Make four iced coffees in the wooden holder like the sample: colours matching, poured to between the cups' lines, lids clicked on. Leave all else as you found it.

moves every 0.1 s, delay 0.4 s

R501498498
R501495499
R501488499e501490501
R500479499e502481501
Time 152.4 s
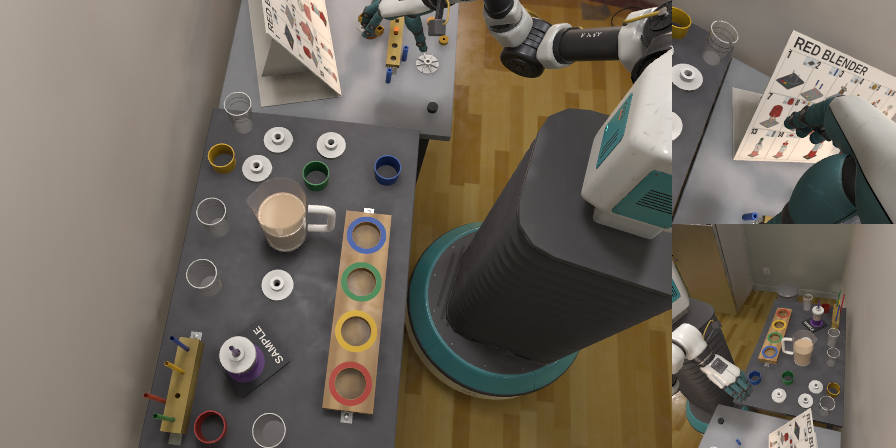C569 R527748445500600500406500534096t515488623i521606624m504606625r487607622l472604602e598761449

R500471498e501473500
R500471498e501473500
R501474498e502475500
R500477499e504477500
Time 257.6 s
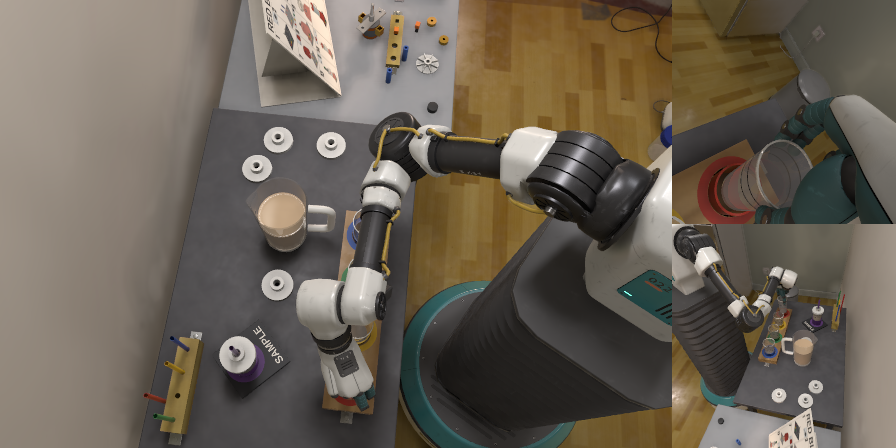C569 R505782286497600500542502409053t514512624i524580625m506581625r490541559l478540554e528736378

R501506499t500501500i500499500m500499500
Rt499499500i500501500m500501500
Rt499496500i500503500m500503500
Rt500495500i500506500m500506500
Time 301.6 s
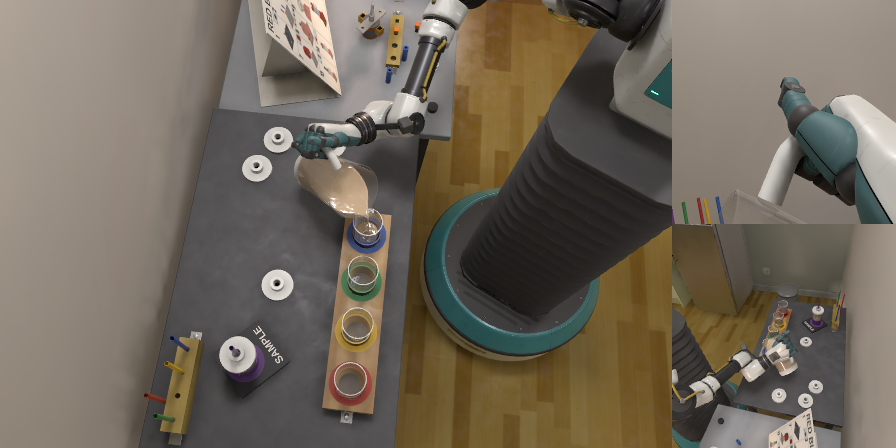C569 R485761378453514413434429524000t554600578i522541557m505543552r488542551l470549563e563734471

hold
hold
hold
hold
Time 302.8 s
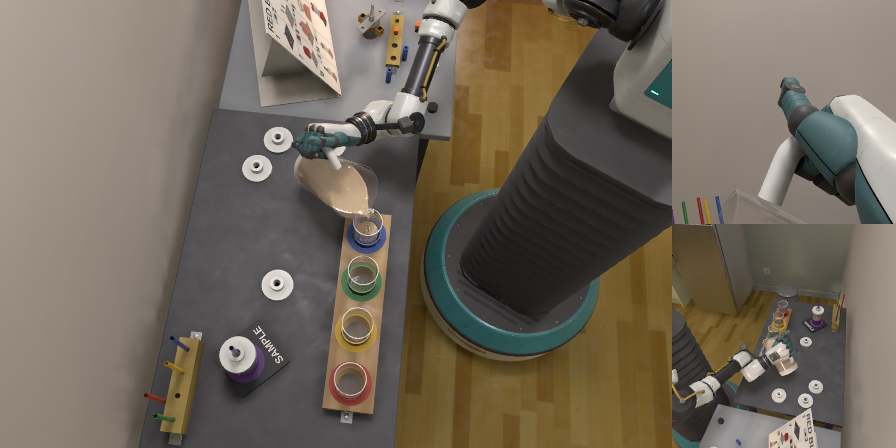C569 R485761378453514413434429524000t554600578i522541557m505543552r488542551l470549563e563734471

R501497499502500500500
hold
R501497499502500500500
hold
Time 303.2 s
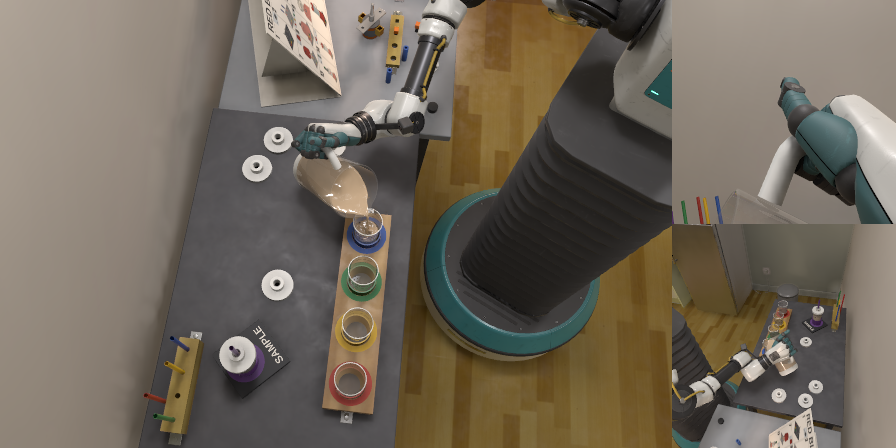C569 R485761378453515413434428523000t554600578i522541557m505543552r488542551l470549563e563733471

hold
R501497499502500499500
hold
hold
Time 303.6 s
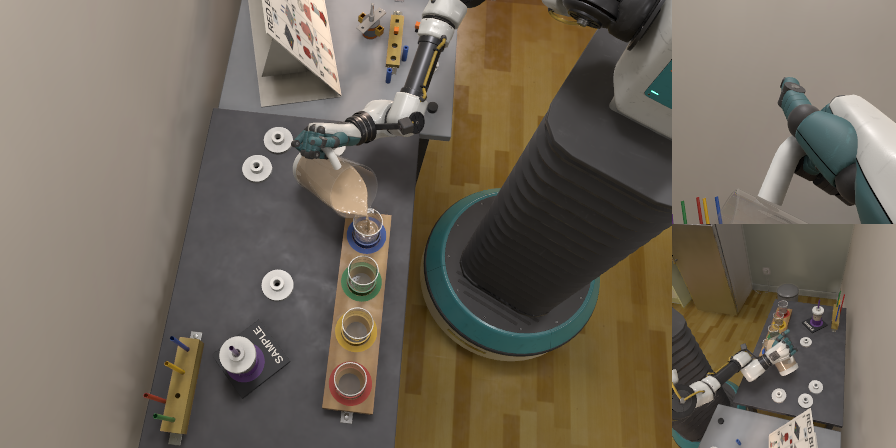C569 R485761378453515413435427523000t554600578i522541557m505543552r488542551l470549563e562733471

hold
hold
hold
hold
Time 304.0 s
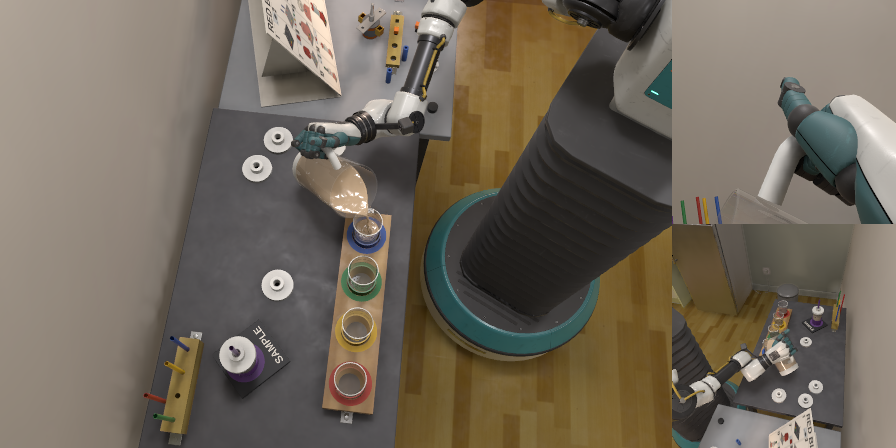C569 R485761378453515413435427522000t554600578i522541557m505543552r488542551l470549563e562733471

hold
hold
hold
hold
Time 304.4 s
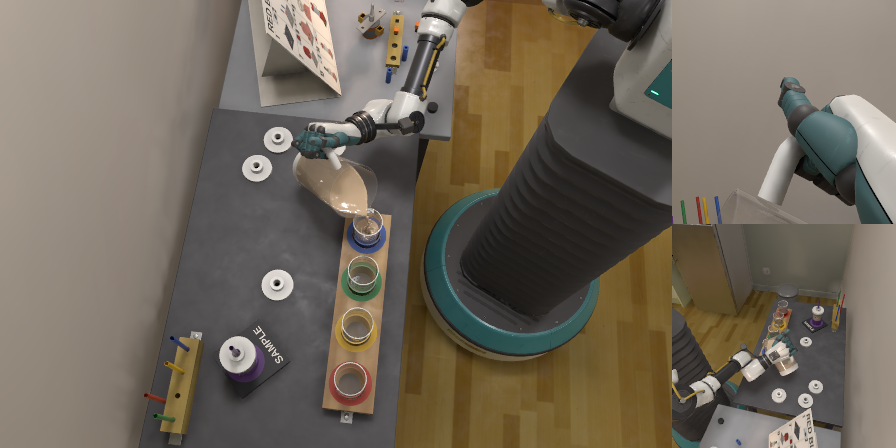C569 R485761378453515413435427522000t554600578i522541557m505543552r488542551l470549563e562733471

hold
hold
hold
R502498499502500500500
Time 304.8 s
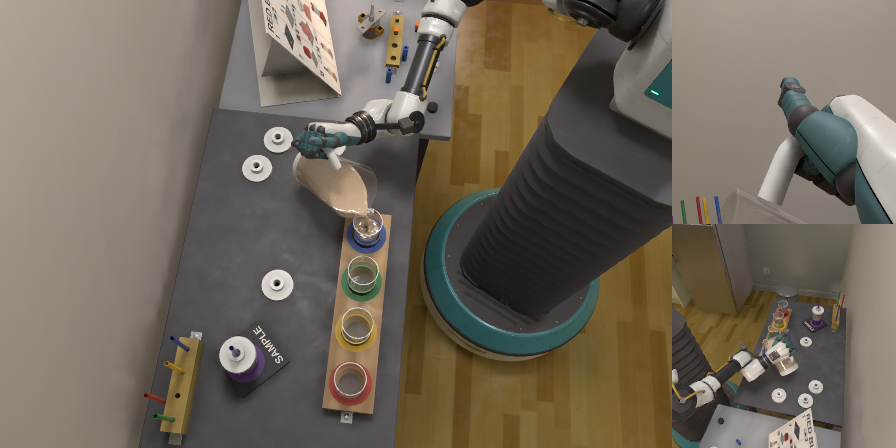C569 R485761378453515413435427522000t554600578i522541557m505543552r488542551l470549563e562733471

R502497498
R502497498503500500500
hold
R501497499503500500500
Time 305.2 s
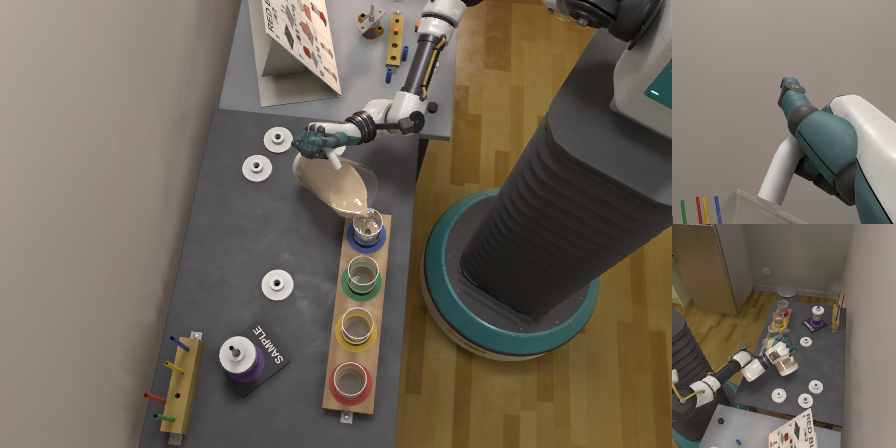C569 R485761378453515413435427522000t554600578i522541557m505543552r488542551l470549563e562733471

hold
R501497499
R502497499502499500500
hold
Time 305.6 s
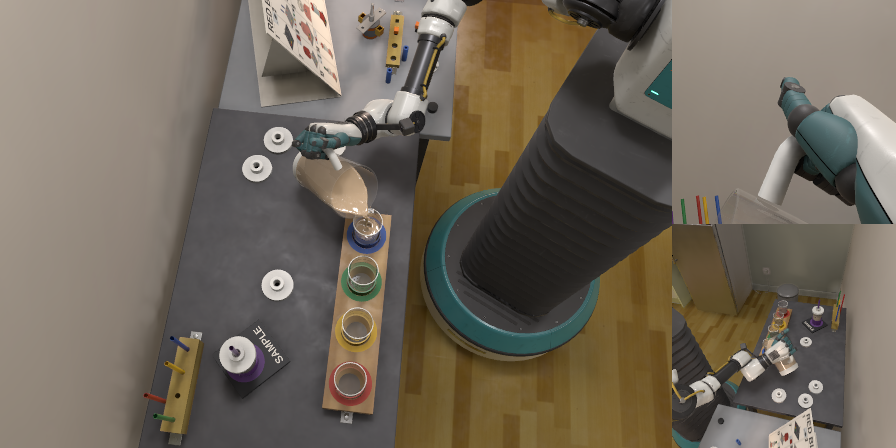C569 R485760377453516413436426521000t554600578i522541557m505543552r488542551l470549563e562733471

R501497499502500500500
hold
hold
R500499500500500498500
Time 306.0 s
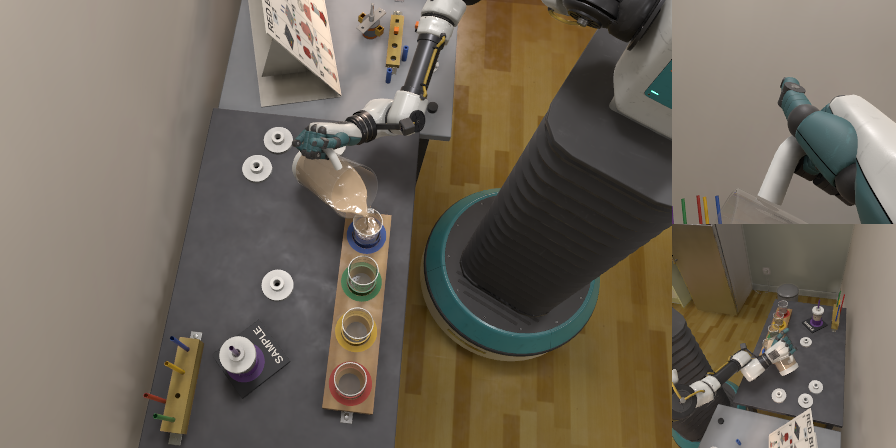C569 R486760377453516413437425520000t554600578i522541557m505543552r488542551l470549563e562732471

R499501502497500496500
R497504504495500493500
R496505504493500492500
R496505504493500492500
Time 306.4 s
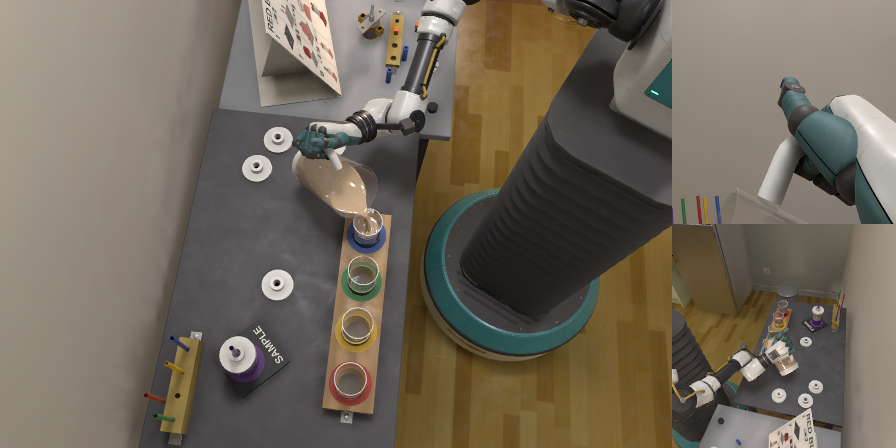C569 R486760377453516413437425520000t554600578i522541557m505543552r488542551l470549563e562732471

R497505504493500492500
R498504504495500493500l500500499
R498503503497500495500
R499500501499500497500
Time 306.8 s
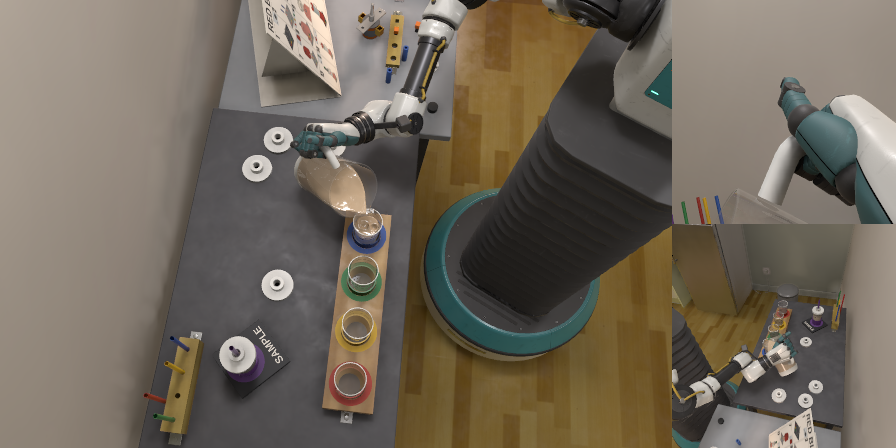C569 R484762379454513412432431525000t554600578i522541557m505543552r488542551l470549563e563734470

hold
hold
hold
hold
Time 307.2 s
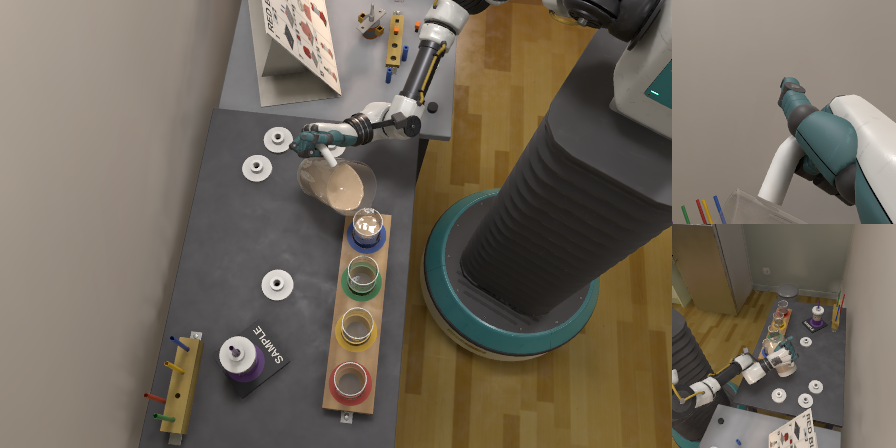C569 R483764380455509411427439531000t554600578i522541557m505543552r488542551l470548563e564736469

hold
hold
hold
hold
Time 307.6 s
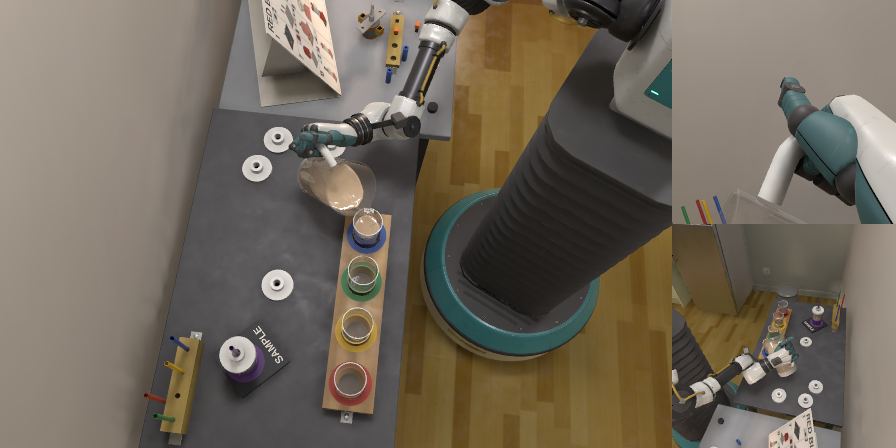C569 R483764380455508411427439531000t554600578i522541557m505543552r488542551l471548563e565737469

hold
hold
hold
hold
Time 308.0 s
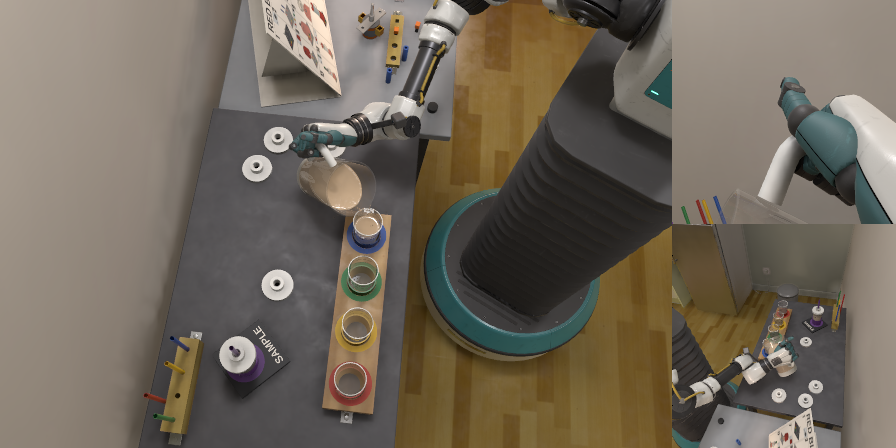C569 R483764380455509411427439531000t554600578i522541557m505543552r488542551l471548563e564737469

hold
hold
hold
hold
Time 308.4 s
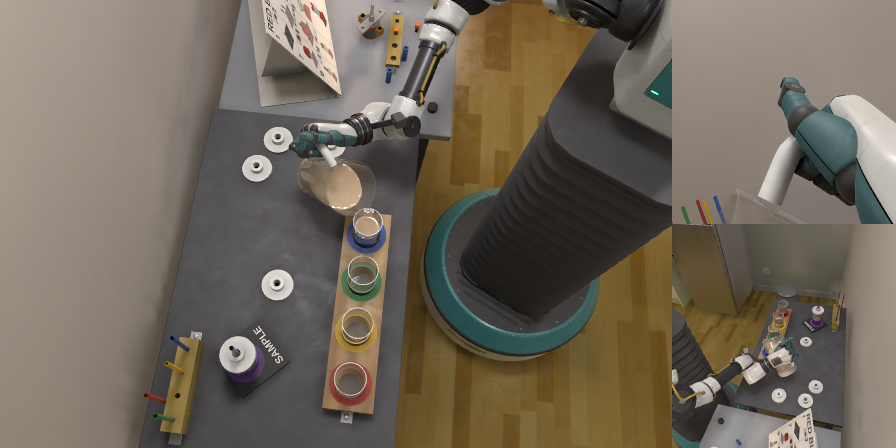C569 R483764380455509411427439531000t554600578i522541557m505543552r488542551l471548563e564737469

hold
hold
hold
hold
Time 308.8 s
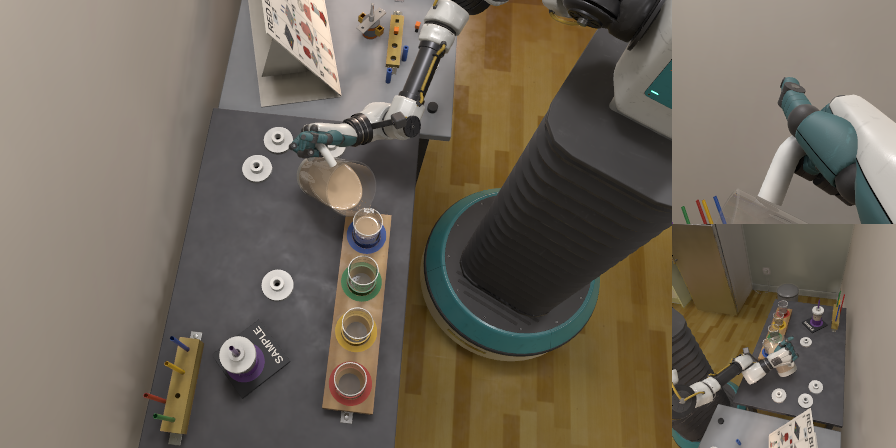C569 R483764380455509411427439531000t554600578i522541557m505543552r488542551l471548563e564737469

hold
hold
hold
hold
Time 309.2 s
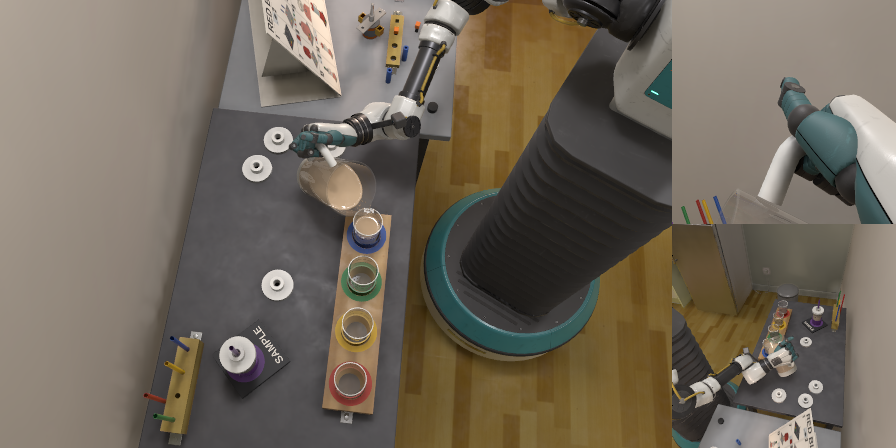C569 R483764380455509411427439531000t554600578i522541557m505543552r488542551l471548563e564737469

hold
hold
R500496499
R500494498
